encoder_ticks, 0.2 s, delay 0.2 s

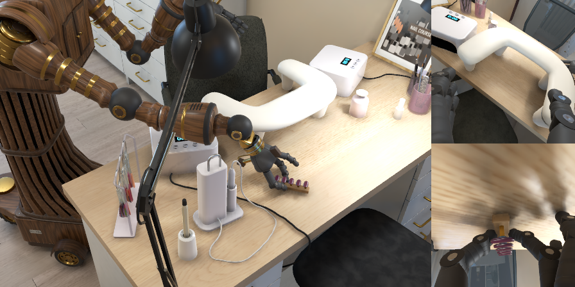R joints 59 8 32 4 -53 -85, 872 -345 21, 62 -7 -78, 19 98 6, 15, tips 0 -18 145, 23 79 144, 0 15 147, -23 77 145. L joints 31 2 117 22 -92 94, 667 166 241, 77 -34 -54, -26 -94 23, 126, tips 0 76 145, 23 -74 147, 0 -74 147, -23 -74 147. Torso joints 612. Camera 794 -1388 1041, -10 76 -64, 99 12 0
2716,2137,2413,2092,1448,1086,15,0,-18,145,23,79,144,0,15,147,-23,77,145,2397,2072,3381,2297,997,3119,126,0,76,145,23,-74,147,0,-74,147,-23,-74,147,612

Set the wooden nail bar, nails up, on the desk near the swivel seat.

2718,2133,2402,2076,1454,1088,26,0,-24,145,23,83,142,0,22,147,-23,83,142,2398,2071,3379,2296,998,3119,126,0,76,145,23,-74,147,0,-74,147,-23,-74,147,612
